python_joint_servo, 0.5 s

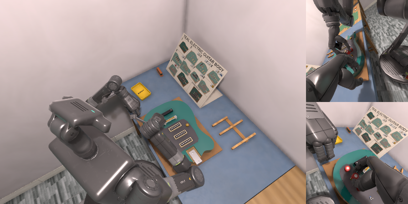R joints 37 17 -62 131 17 -102 68, 326 27 928, -6 20 -98, 98 18 -2, 15, tips 15 31 124, 24 60 126, 6 61 125, -10 42 56, -22 42 50. L joints 17 36 -11 127 78 -101 -42, 303 172 931, 0 0 -100, 0 100 0, 25, tips 15 -27 125, 23 -67 126, 7 -67 125, -10 -40 66, -21 -39 59. Torso joints 329. Base. Camera 19 -339 1890, 37 41 -84, 65 -76 -9
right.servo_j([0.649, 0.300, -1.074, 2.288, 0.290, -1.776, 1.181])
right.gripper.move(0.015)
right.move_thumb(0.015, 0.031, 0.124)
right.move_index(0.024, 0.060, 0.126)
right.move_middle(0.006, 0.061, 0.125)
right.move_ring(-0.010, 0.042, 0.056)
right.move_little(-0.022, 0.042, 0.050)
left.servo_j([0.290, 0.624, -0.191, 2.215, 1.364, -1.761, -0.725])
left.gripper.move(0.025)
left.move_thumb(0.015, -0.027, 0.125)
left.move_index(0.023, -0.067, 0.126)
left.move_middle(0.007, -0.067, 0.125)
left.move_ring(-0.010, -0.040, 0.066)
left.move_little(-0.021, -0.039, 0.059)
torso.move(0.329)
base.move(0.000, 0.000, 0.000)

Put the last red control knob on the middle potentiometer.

right.servo_j([0.615, 0.327, -1.098, 2.267, 0.248, -1.710, 1.178])
right.gripper.move(0.000)
right.move_thumb(0.017, 0.044, 0.120)
right.move_index(0.022, 0.052, 0.123)
right.move_middle(0.006, 0.055, 0.122)
right.move_ring(-0.010, 0.042, 0.057)
right.move_little(-0.021, 0.042, 0.050)
left.move_middle(0.007, -0.068, 0.125)
